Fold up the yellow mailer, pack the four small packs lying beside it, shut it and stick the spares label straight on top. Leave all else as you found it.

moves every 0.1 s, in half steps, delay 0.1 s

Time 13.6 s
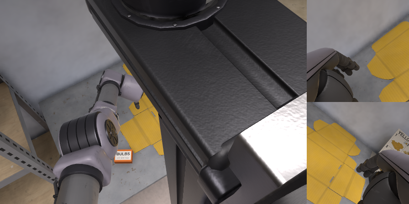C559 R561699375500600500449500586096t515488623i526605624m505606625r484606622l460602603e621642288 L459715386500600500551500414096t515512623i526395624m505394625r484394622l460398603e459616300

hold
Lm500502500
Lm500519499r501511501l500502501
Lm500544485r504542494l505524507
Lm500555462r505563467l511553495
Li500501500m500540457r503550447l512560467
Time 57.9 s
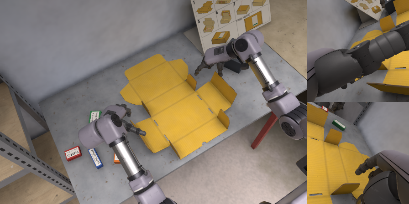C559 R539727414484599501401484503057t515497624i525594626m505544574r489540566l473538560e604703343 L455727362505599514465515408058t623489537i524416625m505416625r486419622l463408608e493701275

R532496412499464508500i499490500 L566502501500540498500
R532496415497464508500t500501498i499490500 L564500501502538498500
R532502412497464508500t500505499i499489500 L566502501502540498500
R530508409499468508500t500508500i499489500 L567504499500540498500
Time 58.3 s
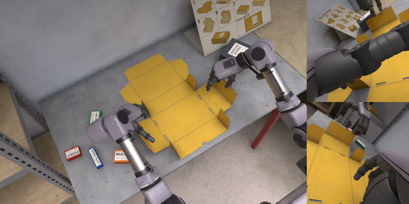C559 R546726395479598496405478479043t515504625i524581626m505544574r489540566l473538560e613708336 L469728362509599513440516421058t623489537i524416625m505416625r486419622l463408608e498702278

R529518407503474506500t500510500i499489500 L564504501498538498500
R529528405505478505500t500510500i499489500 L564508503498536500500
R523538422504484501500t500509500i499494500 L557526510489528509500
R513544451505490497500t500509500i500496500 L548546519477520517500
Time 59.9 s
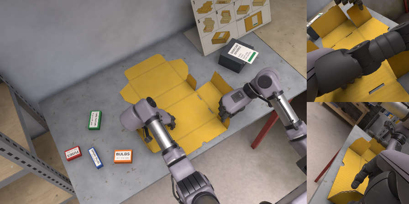C559 R553741373481598497411482458012t515528625i522565626m505544574r489540566l473538559e616712316 L488752364501600496416498446058t623489537i524416626m505417625r486419622l463408608e514700293

Li500502500m500501503
R503500496 Li500501499m500499503
Li500497498m500497503
Li500495498m500495503
R501500496 Li500496498
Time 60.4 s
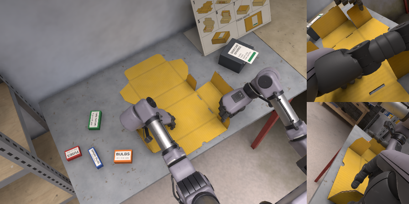C559 R553741373481598497411482458012t515528625i522565626m505544574r489540566l473538559e616712316 L489753365501600496416499446057t623489537i524416625m505417625r486419622l463408608e514700292

Li500501500m500494503
L500526488m500495503
L502528486i500502501m500496503
L504530484i500501501m500498503
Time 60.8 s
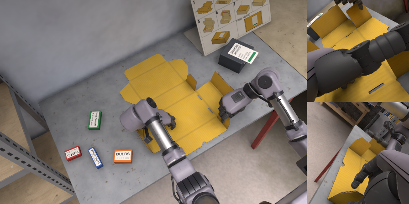C559 R553741372481598497411482458012t515528625i522565626m505544574r489540566l473538559e616712316 L488753364500600496416498446059t623489537i524415625m505416624r486419622l463408608e514700292

L504532484i500502501m500500503
Li500502502m500501503
Li500502502m500501503
L502534482m500501503
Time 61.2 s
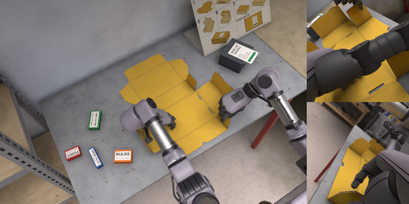C559 R553741373481598497411482458012t515528625i522565626m505544574r489540566l473538559e616712316 L489753364501600497416499446057t623489537i524416626m505417625r486419622l463408608e514700292

Lm500500503
Li500500499m500498503
Rt500504500i500496500 Lm500497503
R503500496t500507500i499494500 L502536482i500498498m500496503
Ri499494500 Li500498498m500496503
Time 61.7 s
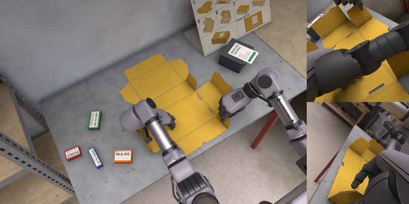C559 R553741373481598497411482458009t515530625i522563626m505544574r489540566l473538559e616712316 L489753364501600497416499446057t623489537i524416625m505417624r486419622l463408608e514700292

R500498498t500506500i499493500 Li500498499m500496503
Rt500505500i499493500 Li500499501m500497503
R500498498t500505500i499493500 Li500501502m500500503
R502500498t500506500i499494499 L502534484i499505502m500501503
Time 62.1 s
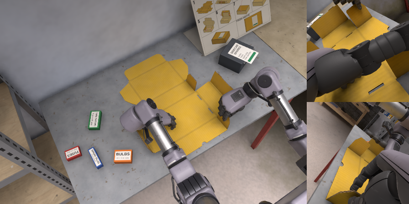C559 R552740373481598497411482458000t515537625i521555626m505544574r489540566l473538559e615712316 L489753364501600497416499446058t623489537i524415624m505416623r486419622l463408608e514700292

R502500498 Li499507502m500503503
R502500498t500507497i499491496m500500499r500500499l500500499 L502536482i499507502m500503503
R500498498t502513494i499485493m500500497r500500497l500500497 Lm500502503
R498496502t502517492i498481491 Li500503501m500499503
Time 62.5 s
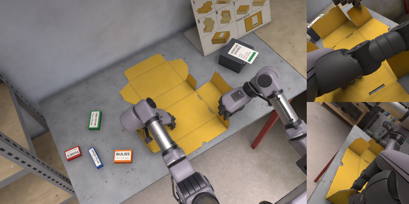C559 R552740373481598497411482458000t515539625i521552626m505544574r489540565l473538559e615712317 L489753365502600497416500446056t623489537i524418626m505419625r486419622l463408608e514700292

R488490513i499483492m500500497r500500497l500500498 Li500501500m500497503
R481484524m500500497r500500497l500500498 L500536482i500500499m500494503
R473486535m500500497l500500498 Li500498498m500492502
R470490540m500500497r500500497l500500498 Li500498498m500491502
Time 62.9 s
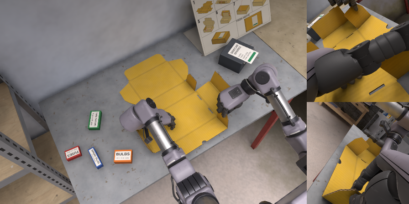C559 R549738377481598496411482458000t515539624i521551625m505544570r489540561l473538556e611711322 L489753364501600497416499446057t623489537i524416626m505417625r486419622l463408608e514700292

R468496546
R470502542m500500497r500501497l500501498 L507534481i500501500m500495503
R472508541 L507536481i500503502m500499503
R477516535m500500497r500501498l500501498 Li499507502m500502503
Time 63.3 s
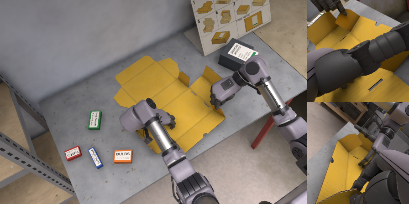C559 R544738385482598496411482458000t514540624i521551625m505544567r489540559l473538554e607709329 L488753365500600497416499445059t623489537i524414624m505415623r486419622l463408608e514700292

R482524532 L507538479i499508502m500502503
R487532524 Li499508502m500502503
R489538519t504513495m500501498r500501499l500501499 Lm500500503
R492538513 Li500505502m500496503
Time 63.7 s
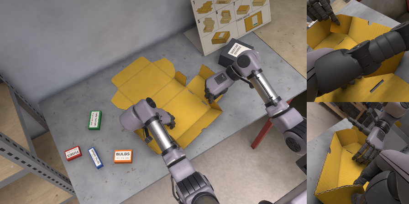C559 R538740393481598497411481458000t513543622i521552626m505544564r488541557l473539552e602705336 L489753365501600497416500445055t623489537i524418626m505420625r486419622l463408608e514700292

R497530504 L503540476i500502501m500492503
Li500501500m500489502
R509518491t506512497i499481492r500501500 L505538476i500499498m500486501
Li500497498m500485501
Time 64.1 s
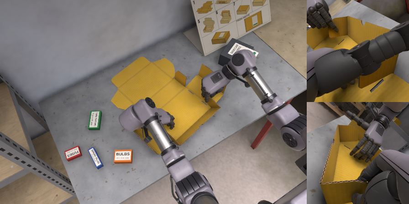C559 R536743396480598497411481458000t513543622i521552626m505545562r488542556l472540551e601704338 L488753365501600497416500445057t623489537i524416627m505418625r486419622l463408608e513700292

Li500498498
R509518491500500498500 Li500502499m500490502
R509520493 Li499505501m500495503
R500524500 L511536481i499508502m500500503
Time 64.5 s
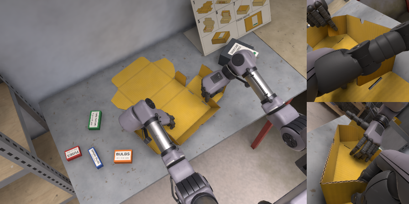C559 R536743396481598497411481458000t513543623i521552626m505545562r488543556l472540551e601705338 L487753365500600497416499445060t623489537i524413624m505414623r486419622l463408608e513700291

R493528507 L511536481m500504503
R488532511 Li499508502m500505503
R490534511 L507538479i499508502m500504503
R491538509 Li499508502m500502503
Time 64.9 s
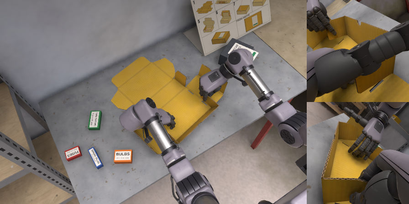C559 R533745399481598497411481458000t516542624i521553626m505545561r488543556l472540551e598702342 L489753365501600497416500445055t623489537i524418625m505420624r486419622l463408608e514700292

R496538501 Li500504502m500498503
R508532485 Li500501501m500494503
R522524469 L503540476i500498500m500489502
R530524458t500515493 L505538476i500497499m500486502
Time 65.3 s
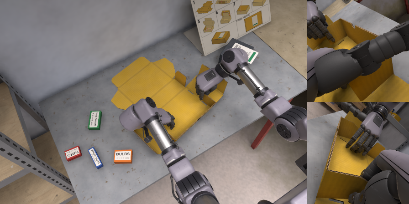C559 R531747401481598497411481459000t517541624i521553626m505545561r488543556l472540551e597701343 L488752365502600497416500446055t623489537i524418627m505420625r486419622l463408608e514700292

R534526454 Li501495498m500484501
R536528454 Li500496498
R538528459 L511536481i500499498m500490502
R533530468 Li500505500m500497503
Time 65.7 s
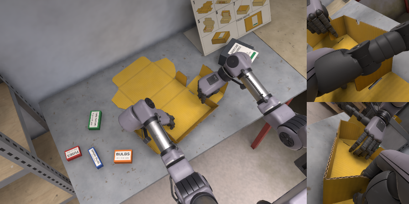C559 R533746396480598498411481459000t511545622i521553626m505545562r488543556l472540551e599704337 L487753364501600497416499446062t623489537i524411624m505412623r486419622l463408608e514700291

L510536483i499509501m500506504
Li499508503m500508504
R520528485 Li499508502m500508504
Li499508502m500508504
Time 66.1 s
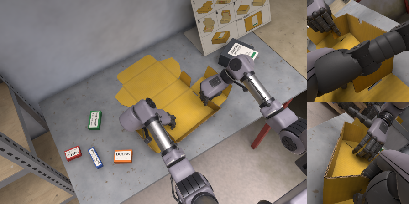C559 R535746394481598498411482459000t511545622i521552626m505545562r488543556l472540551e600705335 L489753365501600497416500446060t623489537i524415625m505413624r486419622l463408608e514700292

R520526485t504507498i499487495 Li499507502m500508503
R520520487t501502500i500497499 Li499506501m500508503
R520514489t500499500i500501500 Li500503500m500508503
R517508492 Li500501498m500508502
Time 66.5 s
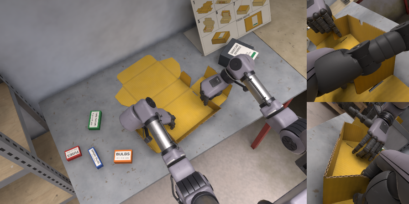C559 R535746394481598498411482459000t511544622i521554627m505545562r488543556l472540551e601705335 L489752365502600498416500447057t623489537i524419627m505416625r486419622l463408608e514700292

R515502494t500499500 L499538476i500495498
R513496496t500499500i500500499 Li501492497
R513484496t500496500i500503499m500501500 Li501493499m500505503
R515472494t502490501i501509499m500499504r500498504l500499503 Li500499500m500504503
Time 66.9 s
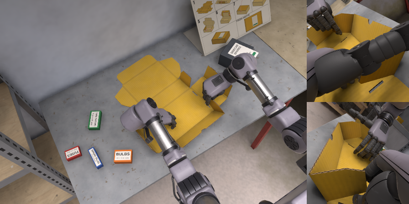C559 R538745394481598497411482459000t510543622i521554626m505545562r488543556l472540551e602706336 L489753365501600498416500446059t623489537i524413624m505416625r486419622l463408608e514700292

R519462491t503486502i501511500m500499506r500499505l500499504 Li500503501
R522454487t503487502m500500506r500499505l500499505 L499538478i500504501
R524452483498496502500t502493501m500500506r500499505l500499505 L499538478m500506503
R528450472495484507500m500500506r500499504 Li500501501m500508503
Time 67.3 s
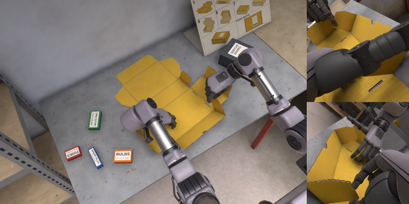C559 R542736393481598498411482458012t514528624i522565626m505544568r488542561l473539556e606706336 L489753365501600498416500446058t623489537i524415625m505416624r486419622l463408608e514700292

R529454468495476509500t501500500m500499505r500499504l500499503 Li500502501m500508503
R517474476495484505500t501500500 Li500503501
R506494487 Li500503501m500508503
hold
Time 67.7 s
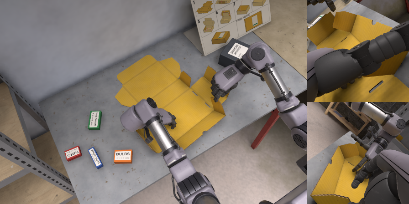C559 R546728389477597493417477449013t515527624i522566626m505543574r489540566l473537560e610706338 L489753365501600498416500446058t623489537i524416626m505417625r486419622l463408608e514700292

Li500502501m500507503
Li500502500
Lm500506503
R501504492 Li500502499m500505503
R499504492 Li500501498m500504503
R499504492 Lm500503503
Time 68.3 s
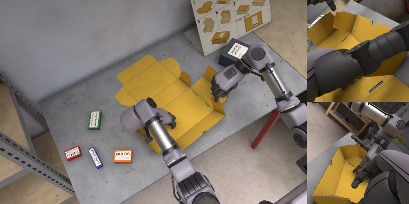C559 R546729389477597492417477449013t515527624i522566626m505543574r489540566l473537560e610706338 L489753365501600498416500446057t623489537i524417625m505417625r486419622l463408608e514700292

hold
Li500499501m500504503
Li500499501m500506503
R501510494 Li500499501m500507503
R501524492503500496500 Li500498501m500508503
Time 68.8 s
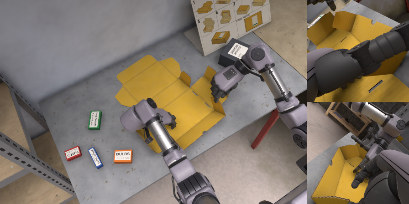C559 R545729389477597492417477449013t515527624i522566626m505543574r489540566l473537560e610707337 L489753365501600498416500446058t623489537i524417625m505416624r486419622l463408608e514700292

R501538492503500494500 Li500499502
R501542492503500492500 Lm500509503
R501536494503500494500 Li500498501m500508503
Li500497500m500508503
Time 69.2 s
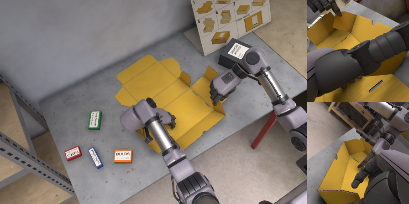C559 R545736389481598495416481449013t515527624i522566626m505543574r489540566l473537560e607707335 L489753365501600498416500446057t623489537i524417626m505416625r486419622l463408608e514700292

Li500495499
R503502494 Li501494499
Li501494498
Li500499499m500507503
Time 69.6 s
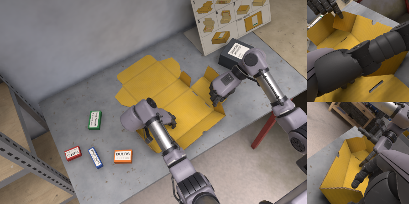C559 R546737389482598495416482449013t515527624i522566626m505543574r489540566l473537560e607707335 L489753365501600498416500446059t623489537i524412625m505416625r486419622l463408608e514700292

Rt500501500i500498500 Li500503500
Rt500504500i499495500 Li500504501
R501500494
Rt500504500i499495500 Li500502501
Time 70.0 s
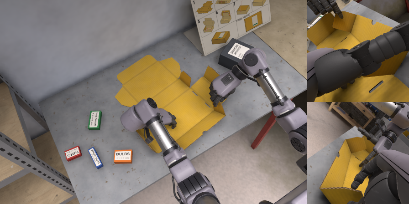C559 R546737389482598495416482449008t515530624i522562626m505543574r489540566l473537560e607707335 L489753365501600498416500446059t623489537i524414625m505417624r486419622l463408608e514700292

R501500494t500503500i499494500 Li500504501m500506503
R501500494t500503500i499494500 Li499506501
R501498494t500503500i499494499 Li499507500m500505503
Rt500504500i499494499 Li499509500
